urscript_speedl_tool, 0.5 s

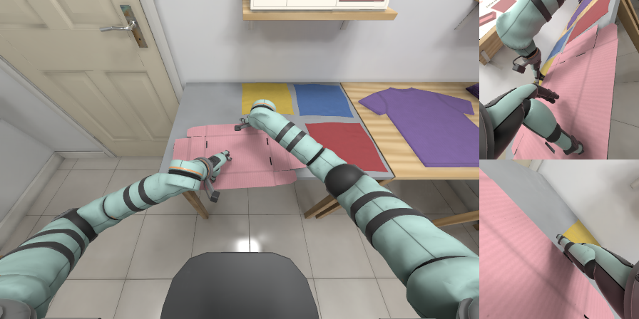R 51 513 472, 0 100 0, -6 0 100, 0, tips 54 80 67, 20 68 88, 4 71 94. L -64 491 274, 0 98 18, -53 16 -83, 81, tips 12 8 103, 18 -89 104, 3 -90 105. Base. Head 0 45. Camera 1280, 0 84 54, 100 0 0

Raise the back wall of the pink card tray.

speedl(in_tool([0.000, 0.000, 0.000, 0.00, 0.00, 0.00]), a=5) # right
rq_move(255) # right
set_thumb([0.000, 0.000, 0.000]) # right
set_index([0.000, 0.000, 0.000]) # right
set_middle([0.000, 0.000, 0.000]) # right
speedl(in_tool([-0.034, -0.045, -0.014, -0.16, 0.14, 0.41]), a=5) # left
rq_move(0) # left
set_thumb([0.000, 0.002, -0.001]) # left
set_index([0.000, 0.000, 0.000]) # left
set_middle([0.000, 0.000, 0.000]) # left
set_base([0.000, 0.000, 0.000])
set_head([0.00, 0.00])
